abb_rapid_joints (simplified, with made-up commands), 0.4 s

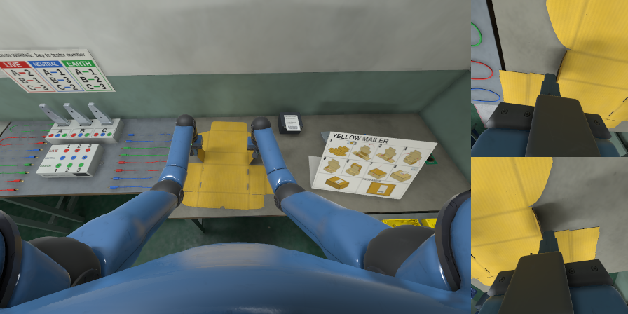R joints -11 27 66 0 -93 15, 588 -121 71, 0 -1 -100, -7 -100 1, 0. L joints -3 30 61 0 -91 -1, 610 187 71, 0 0 -100, -7 -100 0, 0. Torso joints 757. Base. Camera 97 -2 867, 52 -2 -86, -3 -100 0
T_ROB_R: MoveAbsJ [-10.7,27.2,65.8,-0.3,-93.1,14.9], v10, fine, tool0;
T_ROB_R: g_MoveTo 0.0;
T_ROB_L: MoveAbsJ [-3.1,29.9,61.2,-0.1,-91.2,-1.0], v10, fine, tool0;
T_ROB_L: g_MoveTo 0.0;
Set_torso [757.1];
Set_base [0.0,0.0,0.0];

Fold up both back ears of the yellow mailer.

T_ROB_R: MoveAbsJ [-15.9,30.7,56.7,-0.1,-87.6,20.1], v150, fine, tool0;
T_ROB_L: MoveAbsJ [-8.5,30.8,56.7,0.2,-87.6,4.3], v150, fine, tool0;
Set_base [0.2,0.0,0.0];
